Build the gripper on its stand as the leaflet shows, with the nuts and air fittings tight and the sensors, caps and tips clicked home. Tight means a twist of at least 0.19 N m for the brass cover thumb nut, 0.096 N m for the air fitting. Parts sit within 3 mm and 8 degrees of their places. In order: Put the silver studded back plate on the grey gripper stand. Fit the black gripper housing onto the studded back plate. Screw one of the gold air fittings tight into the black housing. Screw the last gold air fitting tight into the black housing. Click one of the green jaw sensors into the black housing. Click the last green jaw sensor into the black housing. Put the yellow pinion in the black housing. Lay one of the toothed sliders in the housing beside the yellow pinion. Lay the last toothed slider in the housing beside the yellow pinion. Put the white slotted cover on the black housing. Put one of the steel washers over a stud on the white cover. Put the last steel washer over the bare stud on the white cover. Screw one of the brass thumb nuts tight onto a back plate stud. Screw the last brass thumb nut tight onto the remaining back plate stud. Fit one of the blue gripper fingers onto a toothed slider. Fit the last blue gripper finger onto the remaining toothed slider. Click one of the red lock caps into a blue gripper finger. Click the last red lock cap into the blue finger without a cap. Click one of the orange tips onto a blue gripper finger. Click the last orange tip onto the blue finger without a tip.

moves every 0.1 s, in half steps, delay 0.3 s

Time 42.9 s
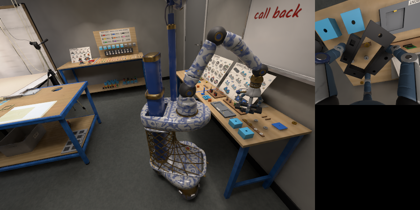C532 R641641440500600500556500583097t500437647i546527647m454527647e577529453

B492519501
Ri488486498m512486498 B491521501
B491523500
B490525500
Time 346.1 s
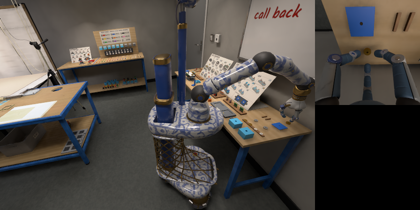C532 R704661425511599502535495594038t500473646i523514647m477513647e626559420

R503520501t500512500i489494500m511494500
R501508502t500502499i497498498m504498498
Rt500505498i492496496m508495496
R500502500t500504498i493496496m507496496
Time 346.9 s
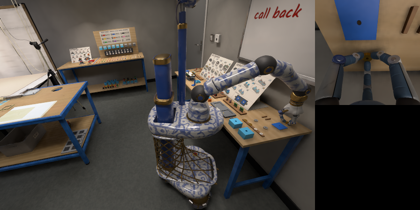C532 R706670426513599502535493594019t500482646i515509645m485508646e628563419

hold
hold
R500482500
R500460500
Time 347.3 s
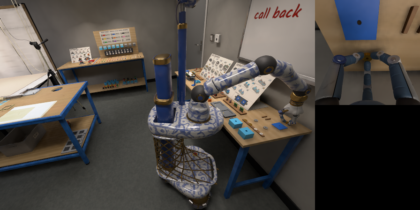C532 R706669426513599502535493594019t500482646i515508646m485508646e628563419

R497438499t500503499i497498499m503498499
R490428499
R457442491498494501500
R421464485497484502500t500503498i496497498m504497498
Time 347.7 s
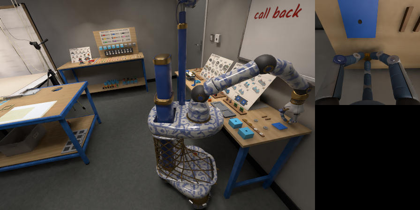C532 R706665426513599502535493594017t500483646i514508645m487508645e627561419

R397470481495462508500
R389470479492442514500t500504498m505497497
R396474479493440516500i495497498m506497497
R411478484495448515500
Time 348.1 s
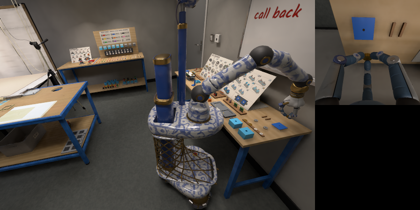C532 R697653424513599502530494595016t500483646i514508646m487507646e618549418

R437486489496462512500
R461492494498474508500m506496497
R481496495t500503499i496497498m505497497
Rt500502499i497498498m504498498
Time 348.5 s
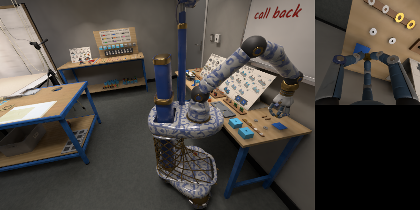C532 R674647420504600501489500599016t500483645i514508645m487507645e604538415

hold
Ri497498499
hold
B499501500
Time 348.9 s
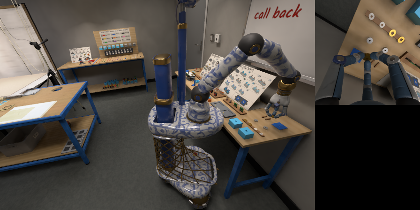C532 R669646419500600500478500598016t500483645i514508645m487507645e601536414

B498504500
B497507500
B495509500
B494512500
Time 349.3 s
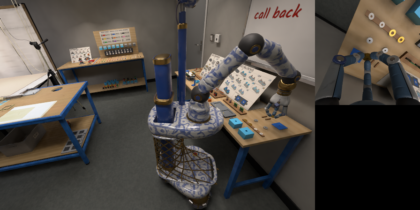C532 R669646419500600500478500598016t500483645i514508646m487507645e601537414

R498498501 B493515500
B491518500
B489520500
B488523500
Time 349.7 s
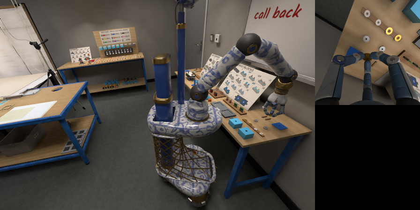C532 R667646424500600500478500598016t500483645i514508646m487507645e600537418

B488525501
B487527501
R500500500500498500500 B485530500
B483532500
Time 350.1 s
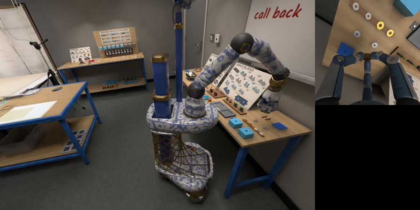C532 R665646433500600500478500598016t500483645i514508646m487507645e598536428

B483534500
B482536500
B481537500
B480539501
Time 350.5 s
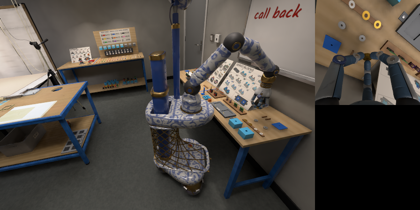C532 R662646448500600500477500597016t500483645i514508646m487507645e594537442

B480541501
B479542500
B478543500
B478543500
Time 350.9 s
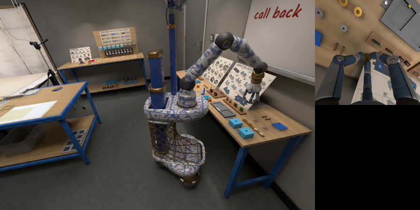C532 R657646466500600500477500597016t500483645i514508646m487507645e590537460

B478544500
B477545501
B476546501
B477546500
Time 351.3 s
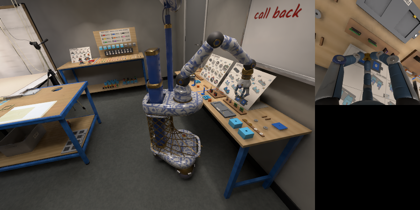C532 R652646486500600500477500597016t500483645i514508646m487507645e585537481

B477546500
Rt500502500i497497498m504497498 B477546501
B477546501
B477546500
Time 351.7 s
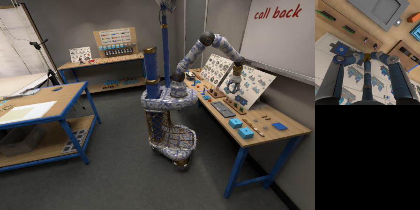C532 R646646509500600500477500597016t500483645i514508646m487507645e579537503

B477545500
B478544500
B478543500
B478542501
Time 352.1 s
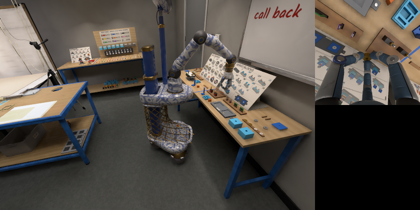C532 R641646531500600500477500597016t500482646i514507645m487507646e574537525

B479541501
B480539500
B481538500
B482536500
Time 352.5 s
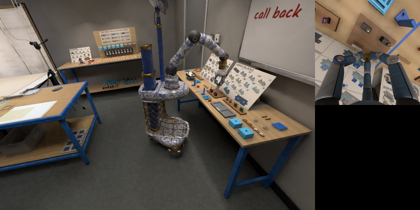C532 R635646552500600500476500597016t500482646i514507645m487507646e568537546

B483534500
B484533500
B485531500
B486528501
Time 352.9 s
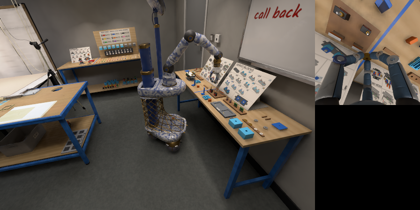C532 R630646570500600500476500597016t500482646i514507645m487507646e563537564

B487525501
B488523500
B489522500
Ri498498499m504497497 B490519500
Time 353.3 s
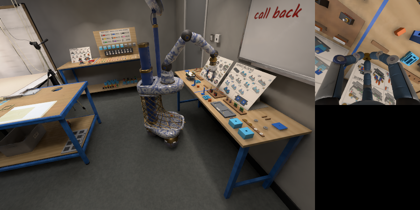C532 R627646585500600500476500597016t500482646i514507645m487507646e560537579

B492516500
B494513500
B495510500
B496507500
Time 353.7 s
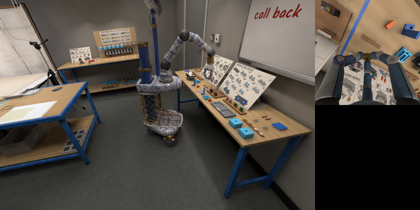C532 R624646595500600500476500597016t500482646i514507645m487507645e557537589

Rt500504498i497498499m504496498 B497505500
hold
hold
Ri496498498
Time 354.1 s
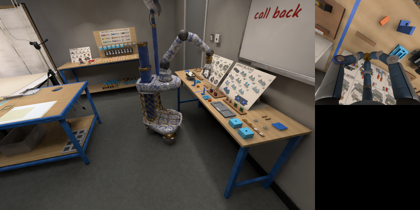C532 R623646600500600500476500597017t500482646i514507646m487507645e556537594

Rm505496497
hold
Rt500504498
Ri497497498
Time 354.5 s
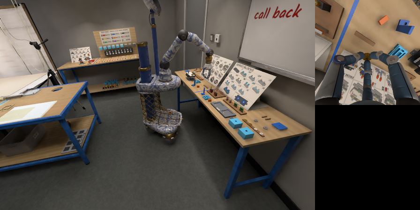C532 R622646601500600500476500597016t500482646i514507646m487507645e555537595

hold
Ri496497498m506496496
Rt500505498
hold
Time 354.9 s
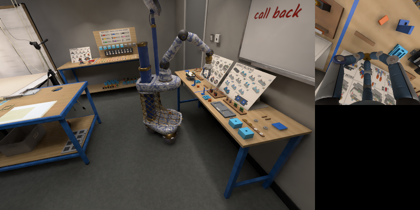C532 R622646601500600500476500597016t500483646i514507645m487507645e555537595

R494498513500490500500m506495496
R486498527500478500500
R476498550500460500500
R468498571501442502500
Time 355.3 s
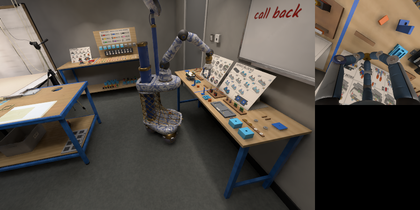C532 R622646601500600500476500597016t500483646i514507645m487507645e555537595

R458498592499426503500
R450496606501414502500
R447496612502408503500
R448496614502406503500
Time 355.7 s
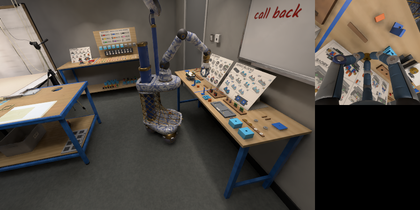C532 R618646612500600501449499586016t500483646i514507645m487507645e553535597

R446496615504406502500
R446496615504408502500
R448496614505408504500
R450496613505410504500
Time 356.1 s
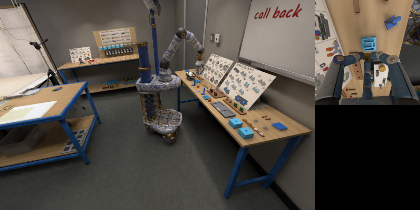C532 R607645636498600500406498534016t500483646i514507645m487507645e552533603

R456496600506420501500
R461496582506432501500
R473498559506452501500
R483498537503470501500
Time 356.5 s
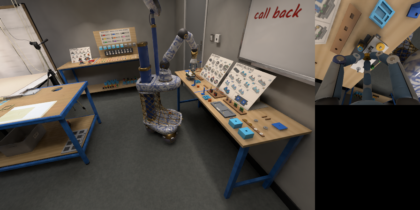C532 R596644662495600500407496464016t500483646i514507645m487506645e557535608

R493498519503486501500
R499500506
hold
hold
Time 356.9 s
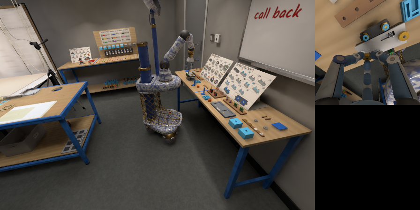C532 R590643676495600501428497431016t500483646i514507645m487506645e562539612

R500498500500500500500
hold
hold
R497510507
R495518515
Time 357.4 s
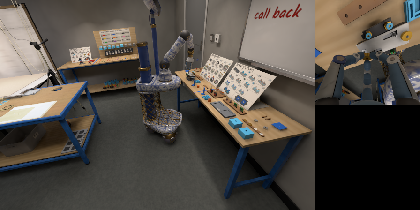C532 R590643677494600502429497430016t500483646i514507645m487506645e563539612

R495518515
R495512508
R497508502
R498508501
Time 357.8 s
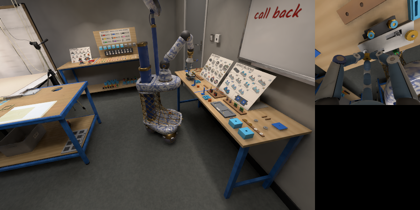C532 R589646679494600501429497430016t500483646i514507645m487506645e564540614

R498508501
R497504499m507496496
R497504499
R500506500
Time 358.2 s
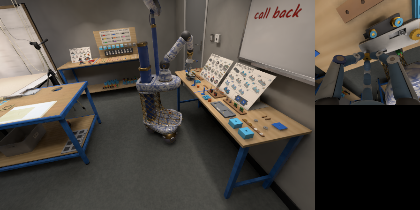C532 R588648680494600501429497430016t500483645i514507645m487506645e565541615

hold
hold
hold
hold
